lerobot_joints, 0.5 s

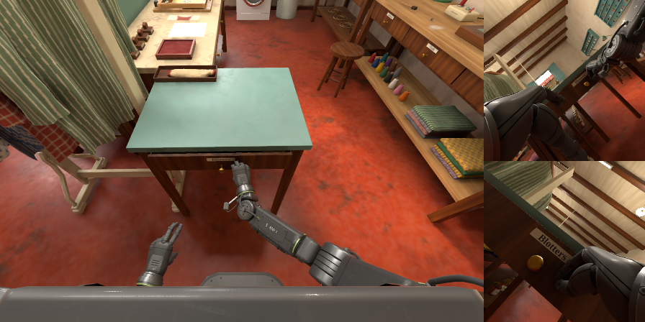R joints 16 5 -54 63 -105 -41 127, 549 30 707, 81 18 -56, 54 13 83, 0, tips 14 34 104, 20 42 105, 5 38 103, -9 34 51, -18 34 46. L joints -35 51 -42 113 -101 -51 128, 268 210 703, 67 -11 -74, -73 12 -67, 81, tips 12 10 103, 20 -86 105, 6 -90 105, -9 -33 55, -18 -33 50. Torso joints 685. Base. Head 0 54. Camera 121 2 1345, 58 0 -81, 0 -100 0
{"right_j1.pos": 15.9, "right_j2.pos": 5.0, "right_j3.pos": -54.2, "right_j4.pos": 63.0, "right_j5.pos": -104.9, "right_j6.pos": -40.6, "right_j7.pos": 127.2, "right_grip.pos": 0, "right_thumb_x.pos": 13.5, "right_thumb_y.pos": 34.2, "right_thumb_z.pos": 103.9, "right_index_x.pos": 19.8, "right_index_y.pos": 41.7, "right_index_z.pos": 104.9, "right_middle_x.pos": 4.8, "right_middle_y.pos": 38.3, "right_middle_z.pos": 103.2, "right_ring_x.pos": -8.5, "right_ring_y.pos": 34.4, "right_ring_z.pos": 51.2, "right_little_x.pos": -17.8, "right_little_y.pos": 33.7, "right_little_z.pos": 46.3, "left_j1.pos": -35.4, "left_j2.pos": 51.1, "left_j3.pos": -42.1, "left_j4.pos": 112.9, "left_j5.pos": -101.1, "left_j6.pos": -51.2, "left_j7.pos": 128.1, "left_grip.pos": 100, "left_thumb_x.pos": 12.3, "left_thumb_y.pos": 10.2, "left_thumb_z.pos": 103.3, "left_index_x.pos": 20.1, "left_index_y.pos": -86.4, "left_index_z.pos": 105.2, "left_middle_x.pos": 5.7, "left_middle_y.pos": -89.6, "left_middle_z.pos": 105.2, "left_ring_x.pos": -8.8, "left_ring_y.pos": -33.4, "left_ring_z.pos": 55.3, "left_little_x.pos": -18.2, "left_little_y.pos": -32.6, "left_little_z.pos": 50.2, "t1.pos": 684.8, "forward.pos": 0.0, "left.pos": 0.0, "turn_left.pos": 0.0, "pan.pos": 0.0, "tilt.pos": 54.5}

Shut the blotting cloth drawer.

{"right_j1.pos": 18.7, "right_j2.pos": 4.0, "right_j3.pos": -54.5, "right_j4.pos": 58.9, "right_j5.pos": -105.1, "right_j6.pos": -40.3, "right_j7.pos": 129.7, "right_grip.pos": 0, "right_thumb_x.pos": 14.1, "right_thumb_y.pos": 39.0, "right_thumb_z.pos": 102.3, "right_index_x.pos": 19.7, "right_index_y.pos": 41.2, "right_index_z.pos": 104.8, "right_middle_x.pos": 4.9, "right_middle_y.pos": 40.8, "right_middle_z.pos": 104.7, "right_ring_x.pos": -8.6, "right_ring_y.pos": 34.5, "right_ring_z.pos": 51.1, "right_little_x.pos": -17.4, "right_little_y.pos": 33.7, "right_little_z.pos": 46.5, "left_j1.pos": -35.3, "left_j2.pos": 51.1, "left_j3.pos": -42.0, "left_j4.pos": 112.9, "left_j5.pos": -101.0, "left_j6.pos": -51.1, "left_j7.pos": 128.0, "left_grip.pos": 100, "left_thumb_x.pos": 12.4, "left_thumb_y.pos": 10.4, "left_thumb_z.pos": 103.4, "left_index_x.pos": 20.3, "left_index_y.pos": -88.8, "left_index_z.pos": 104.3, "left_middle_x.pos": 5.6, "left_middle_y.pos": -89.7, "left_middle_z.pos": 105.2, "left_ring_x.pos": -8.8, "left_ring_y.pos": -33.3, "left_ring_z.pos": 55.3, "left_little_x.pos": -17.9, "left_little_y.pos": -32.7, "left_little_z.pos": 50.4, "t1.pos": 684.8, "forward.pos": -0.2, "left.pos": 0.0, "turn_left.pos": 0.0, "pan.pos": 0.1, "tilt.pos": 54.4}
